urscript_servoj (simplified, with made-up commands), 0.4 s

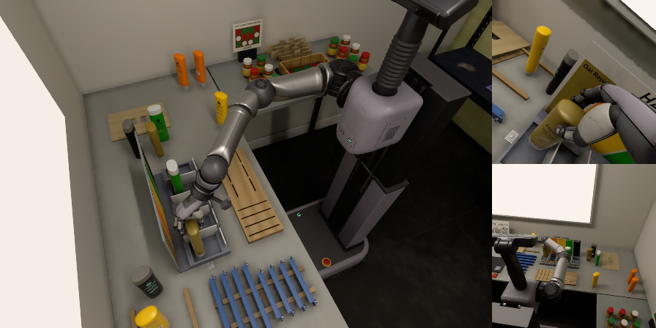R joints 92 10 81 59 -108 -51 63, 665 75 153, 0 25 -97, 100 0 0, 28, tips 13 20 104, 20 60 105, 6 60 105, -8 37 46. Torso joints 809. Base. Camera 677 472 955, -24 -55 -80, -92 39 1
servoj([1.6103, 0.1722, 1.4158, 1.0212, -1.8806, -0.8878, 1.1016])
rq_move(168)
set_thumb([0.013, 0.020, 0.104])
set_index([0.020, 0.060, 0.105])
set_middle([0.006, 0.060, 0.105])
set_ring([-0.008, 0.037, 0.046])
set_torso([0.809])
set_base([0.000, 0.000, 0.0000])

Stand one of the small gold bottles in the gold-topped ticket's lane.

servoj([1.6031, 0.1728, 1.4092, 1.0189, -1.8836, -0.8774, 1.1039])
rq_move(214)
set_thumb([0.016, 0.047, 0.094])
set_index([0.019, 0.046, 0.101])
set_middle([0.005, 0.045, 0.100])
set_base([0.000, 0.000, 0.0001])
